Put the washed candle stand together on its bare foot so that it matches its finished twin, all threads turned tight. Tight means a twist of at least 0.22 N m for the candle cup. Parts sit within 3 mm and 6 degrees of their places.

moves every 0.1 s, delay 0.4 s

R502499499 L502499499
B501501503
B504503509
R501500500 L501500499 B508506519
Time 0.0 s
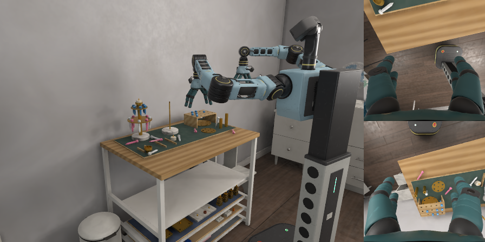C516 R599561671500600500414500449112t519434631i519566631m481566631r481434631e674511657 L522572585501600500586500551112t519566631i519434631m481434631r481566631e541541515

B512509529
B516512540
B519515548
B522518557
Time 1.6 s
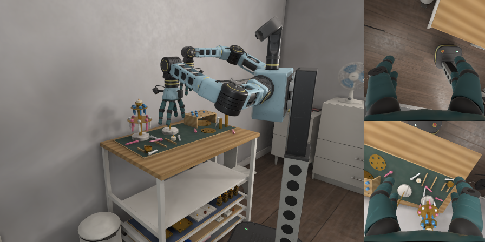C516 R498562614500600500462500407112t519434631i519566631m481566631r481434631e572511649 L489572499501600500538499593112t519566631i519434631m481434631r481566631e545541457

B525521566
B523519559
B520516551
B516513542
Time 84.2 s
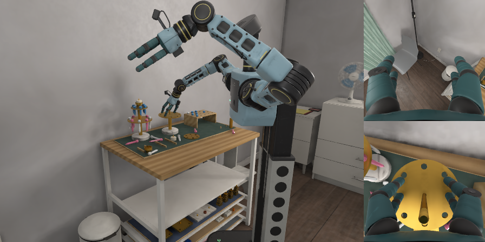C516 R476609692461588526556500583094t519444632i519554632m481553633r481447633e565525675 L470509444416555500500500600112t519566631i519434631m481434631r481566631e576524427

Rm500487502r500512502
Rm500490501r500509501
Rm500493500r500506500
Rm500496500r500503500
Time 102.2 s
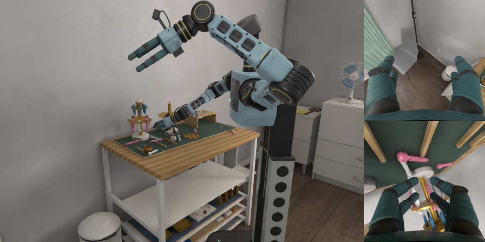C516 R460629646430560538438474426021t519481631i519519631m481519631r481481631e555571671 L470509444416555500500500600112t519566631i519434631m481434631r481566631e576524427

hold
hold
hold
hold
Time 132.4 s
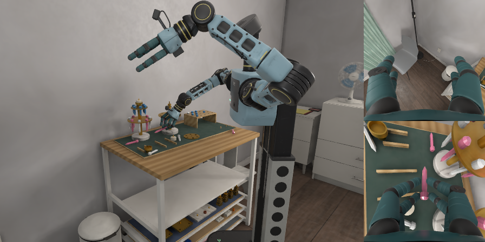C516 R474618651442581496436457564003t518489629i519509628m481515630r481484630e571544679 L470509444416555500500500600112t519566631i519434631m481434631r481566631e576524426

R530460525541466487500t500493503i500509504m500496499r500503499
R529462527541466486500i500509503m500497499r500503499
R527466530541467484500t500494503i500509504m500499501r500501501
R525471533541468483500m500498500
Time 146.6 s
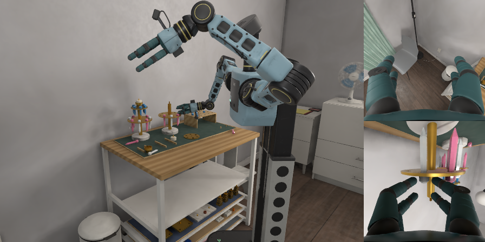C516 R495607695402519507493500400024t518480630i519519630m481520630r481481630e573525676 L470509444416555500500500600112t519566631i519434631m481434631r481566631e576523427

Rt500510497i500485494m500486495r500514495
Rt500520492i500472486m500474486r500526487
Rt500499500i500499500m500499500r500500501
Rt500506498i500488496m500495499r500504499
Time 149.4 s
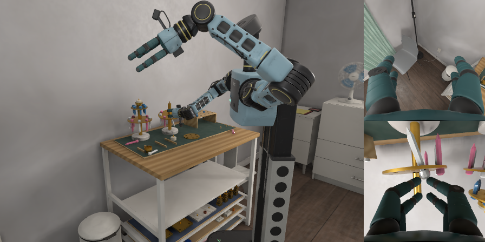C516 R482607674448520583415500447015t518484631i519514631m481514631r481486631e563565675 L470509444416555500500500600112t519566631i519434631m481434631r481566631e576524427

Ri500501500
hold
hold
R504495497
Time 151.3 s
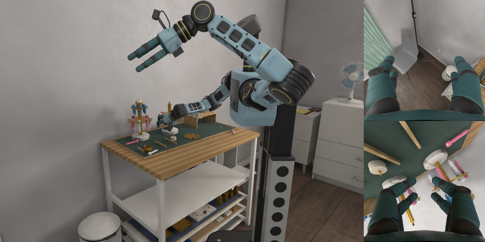C516 R467619631448561559416451477029t518477631i519522631m481522631r481478631e546591652 L470509444416555500500500600112t519566631i519434631m481434631r481566631e576524427

R479523423468520499500
R481523429471519499500
R485520444477516499500
R489515460483511499500
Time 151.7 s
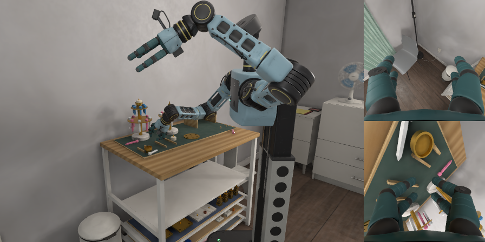C516 R458628603457581540417447517029t518477631i519522631m481522631r481478631e537598632 L470509444416555500500500600112t519566631i519434631m481434631r481566631e576524427

R494509477490507500500
hold
hold
hold
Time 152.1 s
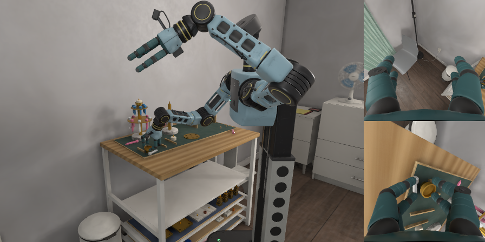C516 R453634584464590525421456543029t518477631i519522631m481522631r481478631e533599615 L470509443416555500500500600112t519566631i519434631m481434631r481566631e576524427

hold
hold
hold
R501500502
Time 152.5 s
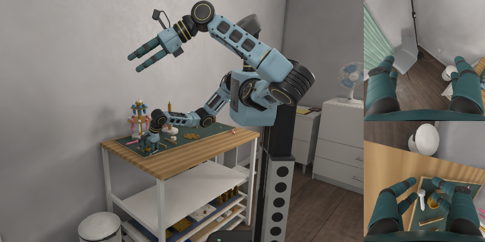C516 R451636580465591521423459550029t518477631i519522631m481522631r481478631e532599613 L470509444416555500500500600112t519566631i519434631m481434631r481566631e576524427

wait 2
R502504504499499500500t500502499i500497499m500497499r500504499
R503509506t500506498i500492498m500491497r500509497
R503515509499498500500t500502499i500498499m500497499r500503499
R503518511t500505499i500493498m500492498r500507498
R503517511t500498502i500503502m500504502r500496502
R502515509
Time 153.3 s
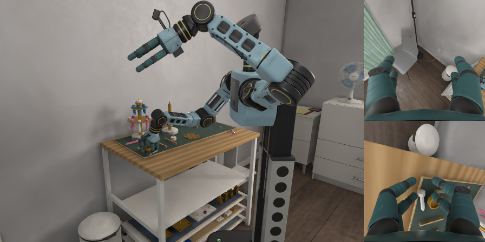C516 R452637581465591520423459549025t518479630i519520630m481520630r481480630e533599613 L470509443416555500500500600112t519566631i519434631m481434631r481566631e576524426

R502510506t500497501
hold
hold
Rt500505500i500495500m500495500r500505500
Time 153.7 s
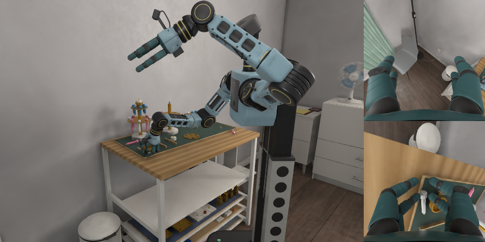C516 R452643584465591520422460548022t518480631i519518630m481518630r481482630e535600615 L470509444416555500500500600112t519566631i519434631m481434631r481566631e576524426

hold
Ri500495500m500495500r500506500
Ri500496499m500496499r500504499
Rt500506498i500489496m500488496r500512496
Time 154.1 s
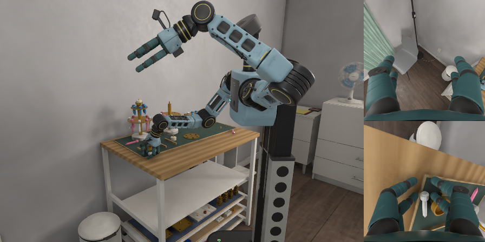C516 R452644584465591520422460548025t518479631i519520631m481521631r481479631e536601616 L470509443416555500500500600112t519566631i519434631m481434631r481566631e576524426

Rt500511495i500482491m500481491r500519491
Ri500484493
Rt500505498i500492496m500484493r500516493
Rt500499501i500501501m500490496r500511496
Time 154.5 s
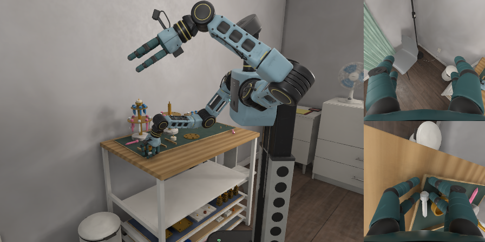C516 R452644584465591520422459548012t518485631i519513630m481516631r481484631e536601616 L470509444416555500500500600112t519566631i519434631m481434631r481566631e576524426

Rt500494502i500508503m500497499r500503499
Ri500508503
Rt500497501i500504502m500494498r500506498
Rt500503499i500496499m500489496r500511496
R501498501t500508497i500488495m500482493r500518493
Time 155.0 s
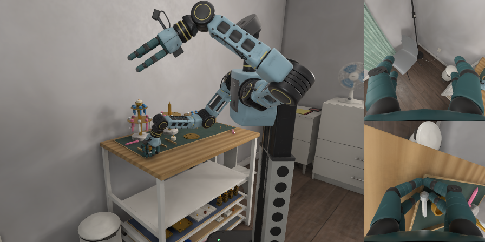C516 R452644584464591520422459548000t518490629i519504627m481515631r481485631e536601616 L470509444416555500500500600112t519566631i519434631m481434631r481566631e576524426

R501492501t500509496i500487493m500480491r500520491e497498504
R502484503499500500500t500505498i500492496m500482492r500518492
R505473508495500500500t501500500i500499500m500488495r500513495
R509463515490500499500t500494502i500508503m500497499r500503499
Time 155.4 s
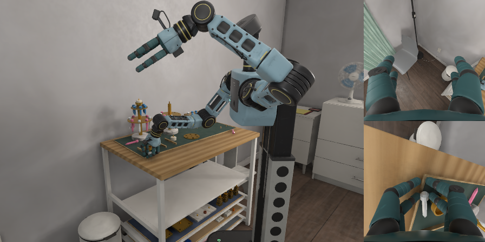C516 R452644584465591520422460548000t518489629i519506628m481515631r481485631e536601616 L470509444416555500500500600112t519566631i519434631m481434631r481566631e576524426

R516453529482501499500t500494502i500509503
R521445543476502500500t500497501i500505502m500494498r500506498
R523443558472503501500t500503499i500496498m500489496r500512495
R523444569471504503500t500509497i500488495m500482493r500518492
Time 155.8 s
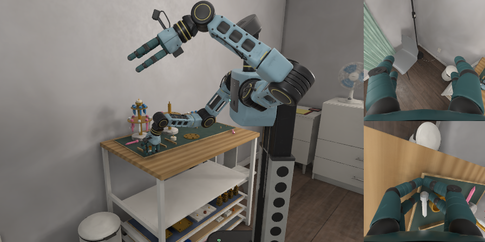C516 R453639585464592517422461549000t519490628i519504627m481515630r481485631e536601619 L470509443416555500500500600112t519566631i519434631m481434631r481566631e576524427

R521448576472504505500t500510496i500486493m500480491r500521491
R520453580473504507500t500506497i500491495r500519491
R521456582474504509500t500501500i500498499m500486495r500514495
R523458582475505510500t500494502i500508503m500496499r500504499
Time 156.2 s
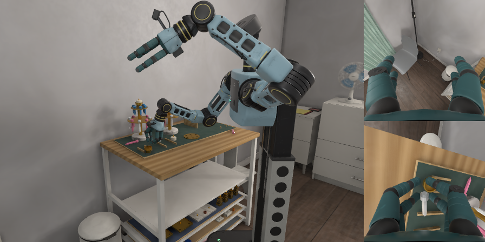C516 R459623597464593495424474559004t519488629i519508628m481516631r481485631e544602631 L470509444416555501500499600112t519566631i519434631m481434631r481566631e576524427

R527458582477506512500t500494502i500509503m500497499r500503499
R530460580477507514500e529498518
R533461580478508516500t500501500i500499500m500491497r500509497e530497517
R535463580479508518500t500507498i500490496m500485494r500516494
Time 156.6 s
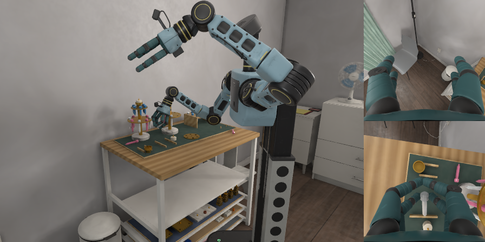C516 R465607624455583467428489569000t519490628i519505627m481516631r481485631e554603641 L470509444416555501500499600112t519566631i519434631m481434631r481566631e576524427

R536467581479509520500t500512495i500483491m500477489r500523489
R537473581480510522500t500509496i500487493m500479490r500521490e519499507
R537480583480511524500t500503498i500494497m500482492r500518492e518498507
R537487583480512526500t500497501i500504502m500491497r500509497e514498507
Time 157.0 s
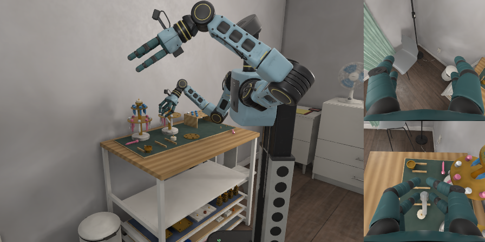C516 R474594648441565453435496576004t519488629i519508628m481516631r481485631e563602645 L470509444416555501500500600112t519566631i519434631m481434631r481566631e576524427

R537494582481512527500t500493503i500509504m500497499r500503499e506497505
R535501576482512527500
R528505561486511522500t500497501i500504502m500494498r500506498
R521507544490509517500t500504498i500495497m500488495r500512495
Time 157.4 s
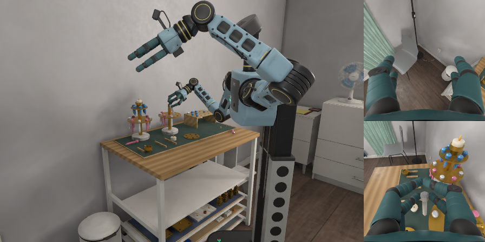C516 R483587669425542448443498582000t519491628i519503626m481515631r481485631e568602648 L470509444416555501500500600112t519566631i519434631m481434631r481566631e576524427

R513506526494506510500t500508496i500489495m500484493r500516493
Rt500508497i500488495m500482493r500517493
Rr500518492
Rt500501500i500498500m500486495r500514495
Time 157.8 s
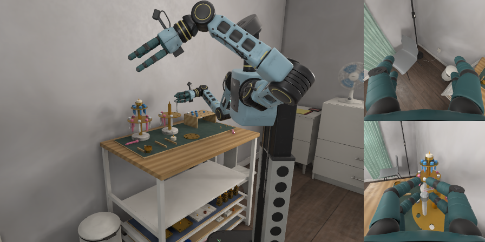C516 R493586692412511453453500588009t518486630i519511629m481516631r481484631e568600649 L470509444416555501500500600112t519566631i519434631m481434631r481566631e576524427

Rt500494502i500508503m500497499r500503499
R501499500t500494502i500509503
Rt500496502i500507503
Rt500502500i500498500m500491497r500509497
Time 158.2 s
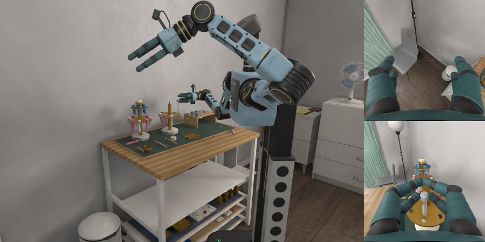C516 R495587696410503456456500590000t519491628i519503626m481515630r481485631e568600649 L470509444416555500500500600112t519566631i519434631m481434631r481566631e576523427

R501499499t500508497i500489495m500484493r500516493
Rt500510496i500485493m500480491r500520491
R501499499t500506497i500491495m500482492r500518492
Rt500499500i500499499m500488495r500512495
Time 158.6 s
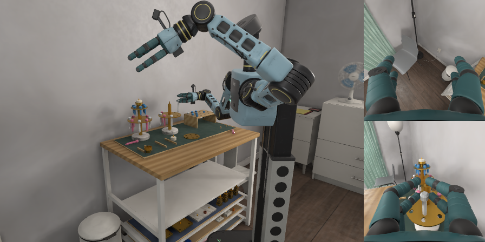C516 R495587697410503456456500590008t518486630i519511630m481516631r481484631e568600649 L470509444416555500500500600112t519566631i519434631m481434631r481566631e576523427

Rt500494502i500508503m500497499r500503499
Rt500494502i500508503
Rt500497501i500505502m500494498r500506498
Rt500504499i500495498m500488496r500513496
R501501498501500498500t500510496i500486493m500480491r500520491
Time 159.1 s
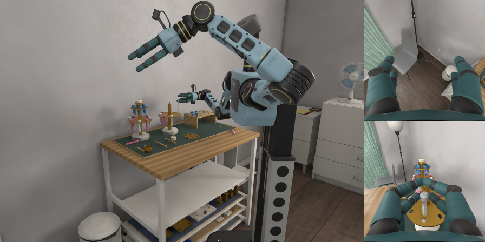C516 R495587696410503456456500590000t519490628i519504627m481515630r481485630e568600649 L470509444416555500500500600112t519566631i519434631m481434631r481566631e576523427

R500503497502500495500t500510495i500485492m500478490r500522490
R500507496503500493500t500506497i500491495m500480491r500520491
R500512497t500499501i500501501m500489496r500511496
R500519498503500494500t500493503i500509504m500497499r500503499
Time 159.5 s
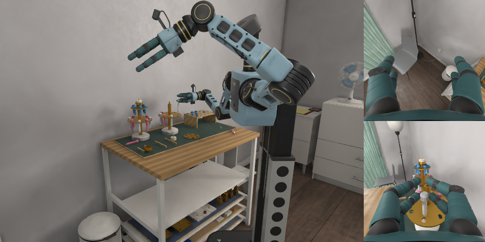C516 R495587696410503456456500590003t519488629i519508628m481516630r481485631e568600649 L470509444416555500500500600112t519566631i519434631m481434631r481566631e576523427

R500525498505500491500
R498531498508500484500t500497501i500505502m500494498r500506498
R497534497512500476500t500504499i500495498m500488496r500512496
R497535497512500476500t500509496i500487494m500482492r500518492
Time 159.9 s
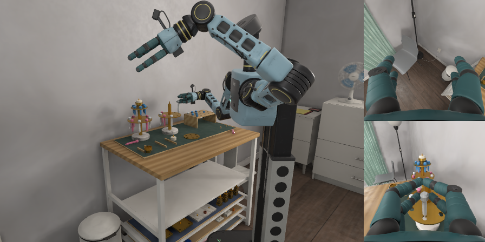C516 R495589695411510456456501590000t519491628i519504627m481515630r481485631e569601649 L470509444416555500500500600112t519566631i519434631m481434631r481566631e576523427

R499531498509500482500t500509496m500481492r500519492
R500524500t500504498i500494496m500484493r500516493
R502515500t500495501i500506501m500494497r500506497
Rt500486503i500518504m500506500r500494500
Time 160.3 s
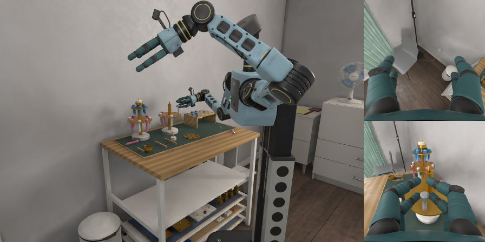C516 R494599695414529458456501590004t518488629i519508628m481516630r481485631e572600650 L470509444416555500500500600112t519566631i519434631m481434631r481566631e576523427

R502502500t500484504i500521505m500510501r500490501
Rt500488502m500510501r500489501
Rr500493501
Rm500503500r500497500
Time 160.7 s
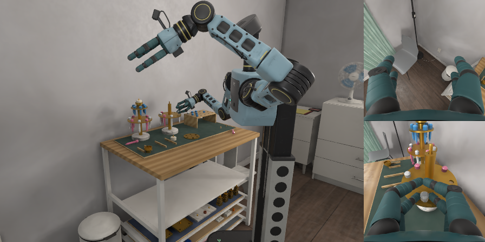C516 R493607694418541460456501590005t519487629i519508627m481516630r481484630e573600650 L470509444416555500500500600112t519566631i519434631m481434631r481566631e576524427

hold
hold
hold
R501492500
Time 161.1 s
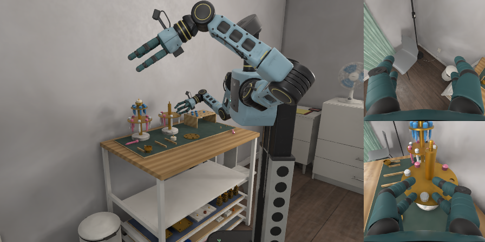C516 R494607694418541460456501590033t518475631i519524631m481525631r481475631e573600650 L470509444416555500500500600112t519566631i519434631m481434631r481566631e576523427

R501485502i500498500m500499500r500502500
R503478511500502496500i500499500r500501500
R506478523501504490500
R511486544502509479500
R515498562504515470500i500501500
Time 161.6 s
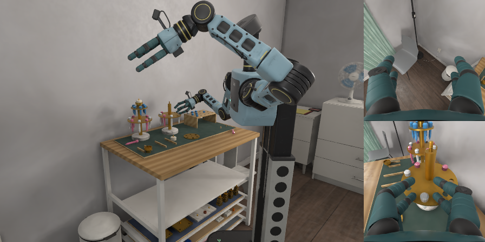C516 R493606695418541460456501590034t518475631i519525631m481526631r481475631e573600651 L470509444416555500500500600112t519566631i519434631m481434631r481566631e576523427

R519511575506520463500
R524519580508524461500
R528523579510526461500
R532522573511527464500
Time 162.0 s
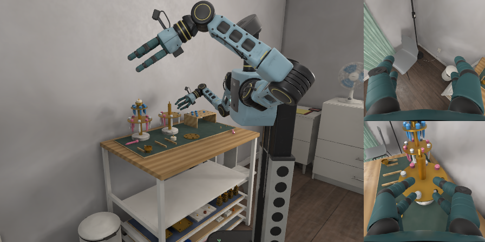C516 R496602708426559468466507594033t518475631i519524631m481525631r481476631e573592660 L470509444416555500500500600112t519566631i519434631m481434631r481566631e576524427

R530518559511523471500
R525512543510518479500
R517507525
R509503513505506494500
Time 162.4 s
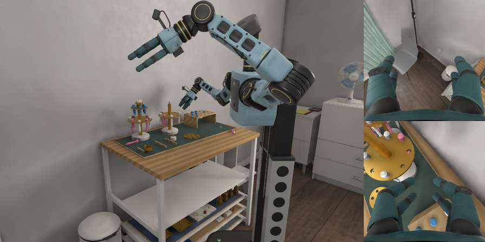C516 R503609729447584487490509599034t518475631i519525631m481525631r481476631e570576671 L470509444416554500500500600112t519566631i519434631m481434631r481566631e576524427

hold
R502500501
hold
hold
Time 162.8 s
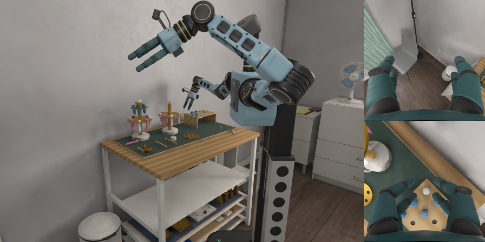C516 R510612741461592501506502600034t518475631i519525631m481525631r481476631e569569674 L470509444416555500500500600112t519566631i519434631m481434631r481566631e576524427

R500504499
R499509499
R498515499
R497519499
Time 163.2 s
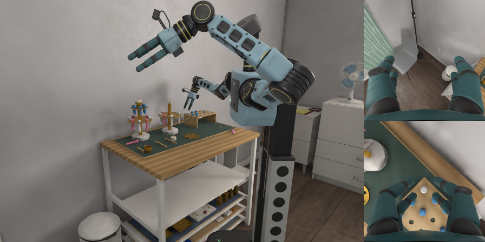C516 R510613741462593503507500600034t518475631i519525631m481525631r481476631e569570674 L470509444416555500500500600112t519566631i519434631m481434631r481566631e576523427

R497519499500499500500
R498517499
R499510499
R500505499
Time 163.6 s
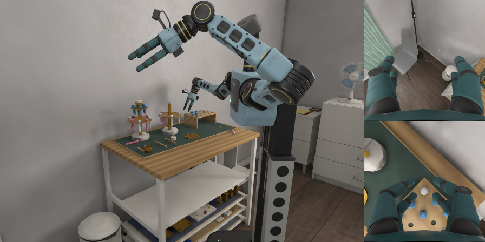C516 R509617741462593503507500600034t518475631i519525631m481525631r481476631e568571673 L470509444416555500500500600112t519566631i519434631m481434631r481566631e576523427

hold
Rt500505500i500494500m500494500r500505500
Rt500511500i500490500m500490500
Rt500510500i500495500m500495500r500505500
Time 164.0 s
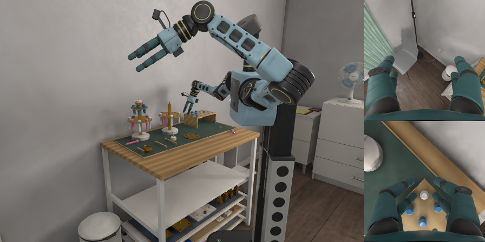C516 R508621741463593502507500600034t518475631i519525631m481525631r481476631e567571673 L470509444416555500500500600112t519566631i519434631m481434631r481566631e576524427

Rt500504500i500495500m500495500r500505500
Rt500502500i500496500m500497500r500505500
Ri500498500m500499500r500502500
Rt500505499i500493498m500493498r500506498
